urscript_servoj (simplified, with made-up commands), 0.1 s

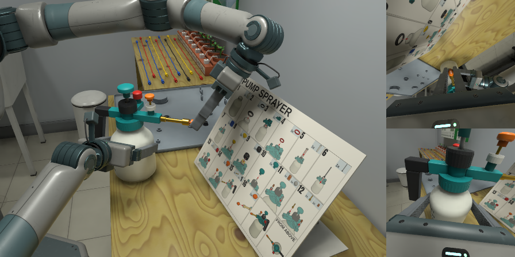R joints 55 23 -76 119 -119 38 -1, 454 188 94, 2 91 -41, 100 -2 0, 117. L joints 98 24 -100 59 124 -109 36, 641 189 192, -52 -12 -85, 1 -99 14, 17. Torso joints 635. Base. Camera 836 -485 593, -25 82 -51, 96 29 0
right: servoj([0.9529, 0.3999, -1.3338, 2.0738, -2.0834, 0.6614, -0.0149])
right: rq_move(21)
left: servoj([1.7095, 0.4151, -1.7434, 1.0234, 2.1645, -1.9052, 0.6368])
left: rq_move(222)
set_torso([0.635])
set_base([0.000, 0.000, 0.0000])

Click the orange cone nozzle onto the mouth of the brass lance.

right: servoj([0.9590, 0.3992, -1.3342, 2.0637, -2.0669, 0.6594, -0.0180])
right: rq_move(41)
left: servoj([1.7071, 0.4270, -1.7414, 1.0561, 2.1734, -1.9001, 0.6547])
left: rq_move(255)
set_base([0.000, 0.000, 0.0002])
